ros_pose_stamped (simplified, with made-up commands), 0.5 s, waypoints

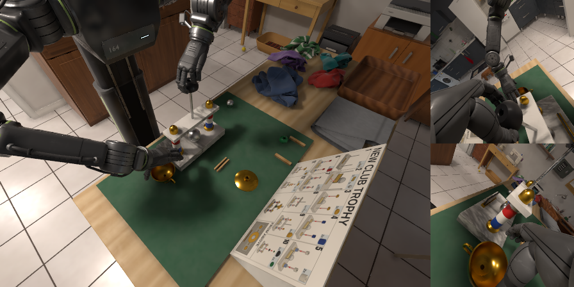R 437 -176 92, 1 0 -100, 0 100 0, 81, tips 13 -21 98, 18 99 98, 3 100 100, -11 100 96, -24 97 79. L 403 0 302, -1 0 -100, -26 96 0, 45, tips 13 -9 104, 20 -67 105, 5 -66 105, -8 -35 47, -18 -35 43. Base. Camera 777 -321 657, -39 47 -79, 74 67 3
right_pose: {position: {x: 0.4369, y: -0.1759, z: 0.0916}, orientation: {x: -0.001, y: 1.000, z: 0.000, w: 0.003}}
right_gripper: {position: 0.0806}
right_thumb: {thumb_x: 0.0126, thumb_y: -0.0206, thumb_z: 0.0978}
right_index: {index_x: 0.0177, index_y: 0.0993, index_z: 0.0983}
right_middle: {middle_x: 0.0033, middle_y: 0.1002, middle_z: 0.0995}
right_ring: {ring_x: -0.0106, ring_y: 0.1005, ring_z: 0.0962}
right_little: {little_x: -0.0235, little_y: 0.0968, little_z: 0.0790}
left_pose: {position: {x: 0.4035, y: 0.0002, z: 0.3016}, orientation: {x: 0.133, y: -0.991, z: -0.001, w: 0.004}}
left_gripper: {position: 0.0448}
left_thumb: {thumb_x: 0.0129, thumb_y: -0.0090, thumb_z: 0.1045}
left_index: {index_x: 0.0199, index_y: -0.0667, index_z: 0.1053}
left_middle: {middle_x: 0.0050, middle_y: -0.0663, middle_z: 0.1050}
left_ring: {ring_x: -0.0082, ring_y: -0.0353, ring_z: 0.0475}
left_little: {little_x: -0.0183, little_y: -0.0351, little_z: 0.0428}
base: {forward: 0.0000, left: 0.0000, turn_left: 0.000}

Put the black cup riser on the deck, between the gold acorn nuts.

right_pose: {position: {x: 0.4368, y: -0.1761, z: 0.0916}, orientation: {x: -0.001, y: 1.000, z: 0.000, w: 0.003}}
right_thumb: {thumb_x: 0.0127, thumb_y: -0.0201, thumb_z: 0.0975}
right_index: {index_x: 0.0176, index_y: 0.0993, index_z: 0.0983}
right_middle: {middle_x: 0.0032, middle_y: 0.0994, middle_z: 0.0992}
right_ring: {ring_x: -0.0107, ring_y: 0.1004, ring_z: 0.0962}
right_little: {little_x: -0.0232, little_y: 0.0976, little_z: 0.0783}
left_pose: {position: {x: 0.4037, y: 0.0006, z: 0.2667}, orientation: {x: 0.132, y: -0.986, z: 0.014, w: 0.102}}
left_gripper: {position: 0.0303}
left_thumb: {thumb_x: 0.0137, thumb_y: -0.0250, thumb_z: 0.1026}
left_index: {index_x: 0.0191, index_y: -0.0583, index_z: 0.1043}
left_middle: {middle_x: 0.0050, middle_y: -0.0580, middle_z: 0.1032}
left_ring: {ring_x: -0.0083, ring_y: -0.0346, ring_z: 0.0472}
left_little: {little_x: -0.0178, little_y: -0.0344, little_z: 0.0434}
base: {forward: -0.0001, left: 0.0001, turn_left: 0.000}
